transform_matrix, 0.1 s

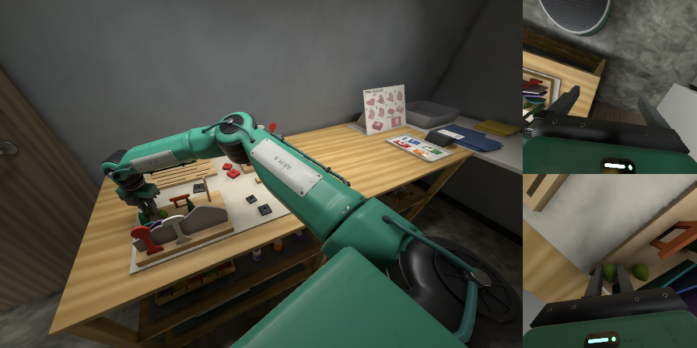R 697 55 55, 0 0 -100, -64 -77 0, 27. L 431 365 255, 0 0 -100, 0 100 0, 110. Base. Head -34 39. Camera 126 -46 567, 64 -44 -63, -57 -82 0
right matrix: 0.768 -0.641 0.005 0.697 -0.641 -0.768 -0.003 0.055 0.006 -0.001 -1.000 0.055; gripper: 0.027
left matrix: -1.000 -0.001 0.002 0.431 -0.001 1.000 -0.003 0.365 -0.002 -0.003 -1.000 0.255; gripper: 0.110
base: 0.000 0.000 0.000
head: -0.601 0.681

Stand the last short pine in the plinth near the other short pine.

right matrix: 0.768 -0.641 0.005 0.698 -0.641 -0.768 -0.003 0.055 0.006 -0.001 -1.000 0.054; gripper: 0.042
left matrix: -1.000 -0.001 0.002 0.431 -0.001 1.000 -0.002 0.365 -0.002 -0.002 -1.000 0.255
